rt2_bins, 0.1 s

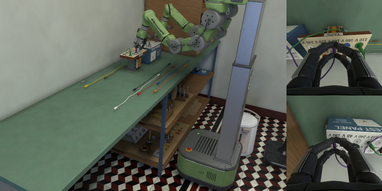R 638 -284 187, 31 2 -95, -8 100 0, 0, tips 18 -4 147, 18 6 149, -18 6 147, -18 -5 148. L 637 77 182, 31 -3 -95, 9 100 0, 0, tips 18 3 147, 18 -6 148, -18 -7 148, -18 9 148. Base. Camera -276 1800 742, 40 -80 -44, -89 -46 3

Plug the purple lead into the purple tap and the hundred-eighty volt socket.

0 128 128 126 128 128 128 255 128 128 128 128 128 128 128 128 128 128 128 128 128 128 126 128 128 128 255 128 131 130 128 123 132 128 123 132 128 133 131 128 128 128
